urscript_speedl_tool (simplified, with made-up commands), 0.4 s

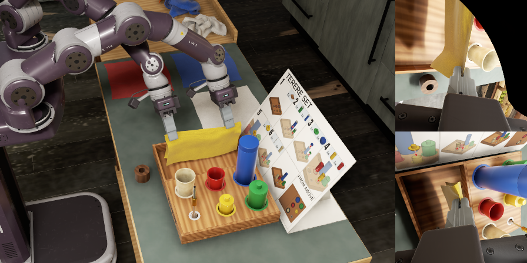R 118 992 1095, 28 90 -33, 26 -40 -88, 2. L -54 995 1040, 27 85 -45, 24 -51 -83, 2. Base. Camera 1158, 1 68 73, 100 -2 0

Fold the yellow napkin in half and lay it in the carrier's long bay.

right: speedl(in_tool([0.007, 0.072, 0.037, -0.14, 0.00, -0.02]), a=5)
right: rq_move(254)
left: speedl(in_tool([0.008, 0.068, 0.046, -0.15, 0.02, -0.01]), a=5)
left: rq_move(255)
set_base([0.000, 0.000, 0.000])
